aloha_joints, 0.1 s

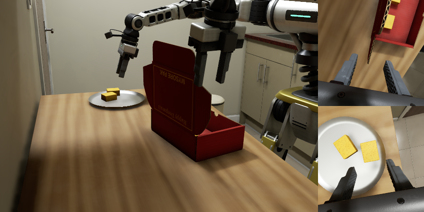R joints 95 70 -106 75 89 -63 19, 513 -508 96, 29 -6 -96, -22 -97 0, 57. L joints 104 26 -99 60 111 -88 -55, 568 153 226, 0 -17 -99, -100 -1 0, 50. Torso joints 447. Base. Camera 1010 728 405, -46 -83 -32, -88 48 1
[1.823, 0.449, -1.729, 1.054, 1.933, -1.543, -0.960, 0.45, 1.662, 1.225, -1.854, 1.311, 1.558, -1.103, 0.330, 0.52, 0.447, 0.000, 0.000, 0.000]

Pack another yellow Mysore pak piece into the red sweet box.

[1.822, 0.445, -1.730, 1.048, 1.933, -1.544, -0.962, 0.45, 1.614, 1.188, -1.857, 1.260, 1.566, -1.057, 0.339, 0.52, 0.447, 0.000, 0.000, 0.000]
